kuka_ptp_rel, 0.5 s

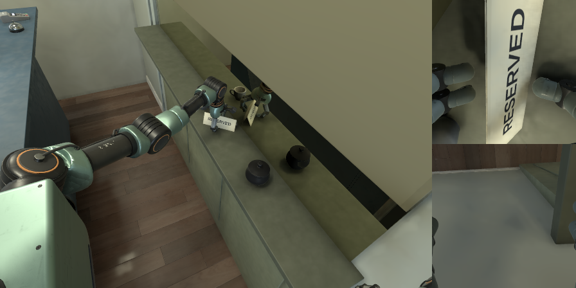R joints 57 0 59 0 -116 -90, 657 -236 1200, 0 0 -100, 0 100 0, 126, tips 0 -75 146, 12 74 147, -12 74 147. L joints 59 31 33 10 -79 19, 657 605 1135, 22 22 -95, -67 -67 -31, 50, tips 0 34 131, 12 -33 132, -12 -33 132. Torso joints 924. Camera 258 -155 1865, 32 62 -71, 90 -43 3

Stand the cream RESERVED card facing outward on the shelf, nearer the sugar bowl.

R: PTP_REL {A1 0.07, A2 -0.01, A3 -0.15, A4 -0.01, A5 0.06, A6 0.01}
L: PTP_REL {A1 -2.39, A2 0.26, A3 3.96, A4 4.61, A5 -11.73, A6 0.51}
L: GRIP(49.9)
